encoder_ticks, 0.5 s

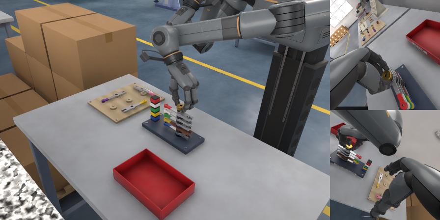R joints 17 26 -15 144 18 -115 36, 456 -192 254, 0 0 -100, 100 0 0, 96, tips 17 -13 122, 29 106 123, 6 107 125, -18 107 121. L joints 90 11 -92 60 86 -108 162, 602 0 138, 1 0 -100, 11 -99 0, 21, tips 15 -29 123, 25 -68 124, 6 -64 125, -14 -43 56. Torso joints 690. Base. Camera 1121 576 619, -52 -66 -55, -79 61 2
2236,2349,1881,3685,2249,736,2458,96,17,-13,122,29,106,123,6,107,125,-18,107,121,3075,2169,1005,2727,3026,821,3886,21,15,-29,123,25,-68,124,6,-64,125,-14,-43,56,690,0,0,2048

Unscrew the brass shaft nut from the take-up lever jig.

2234,2349,1879,3681,2248,741,2458,96,17,-13,122,29,106,124,6,107,125,-18,107,121,3080,2097,1012,2561,3095,788,3945,5,21,-44,119,25,-62,123,6,-56,121,-13,-42,57,691,0,0,2048
